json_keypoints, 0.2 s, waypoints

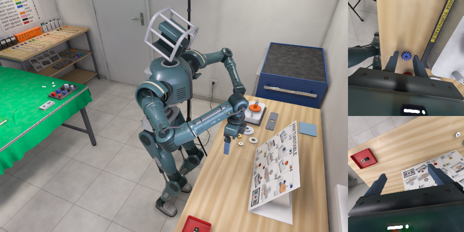R 487 -251 316, 0 0 -100, 0 100 0, 110. L 339 321 17, -1 0 -100, 100 5 -1, 39. Base. Camera 669 -992 1037, -42 67 -61, 86 51 -3
{"right": {"points": [487.0, -251.5, 436.4, 487.1, -316.5, 316.4, 487.1, -186.5, 316.5]}, "left": {"points": [339.8, 320.6, 136.7, 368.5, 322.2, 16.5, 309.4, 319.5, 16.9]}, "base": [0.0, 0.0, 0.000]}

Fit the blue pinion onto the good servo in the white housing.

{"right": {"points": [486.9, -251.6, 436.5, 487.0, -316.6, 316.5, 486.9, -186.6, 316.5]}, "left": {"points": [339.8, 320.7, 133.0, 368.7, 322.5, 12.9, 309.6, 319.8, 13.2]}, "base": [0.0, -0.1, 0.000]}
